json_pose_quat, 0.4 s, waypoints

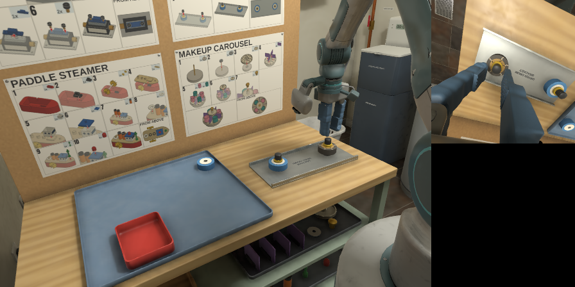R 492 -374 95, 0 0 -100, 13 99 0, 31. Camera -20 404 528, 73 -51 -46, -60 -80 -8
{"arm": {"position": [0.492, -0.374, 0.095], "rotation": [0.002, 0.063, 0.998, 0.000], "gripper": 0.031}}

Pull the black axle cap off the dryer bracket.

{"arm": {"position": [0.492, -0.377, 0.058], "rotation": [0.001, 0.068, 0.998, 0.000]}}
